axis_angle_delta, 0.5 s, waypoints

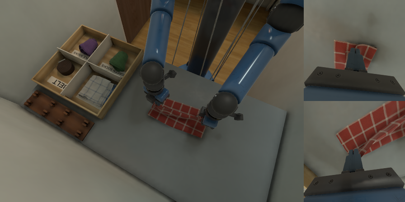R 442 -51 89, 0 11 -99, 15 98 11, 2. L 409 170 50, -1 1 -100, 99 12 -1, 1. Base. Camera 664 74 731, -30 -22 -93, -50 86 -4

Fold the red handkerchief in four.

right position: -0.9 -0.1 -0.5; rotation: 0.13 -0.08 0.99 13.6; gripper: 0.0
left position: -2.0 -0.2 -1.6; gripper: 0.0
base: 0.0 0.0 0.0
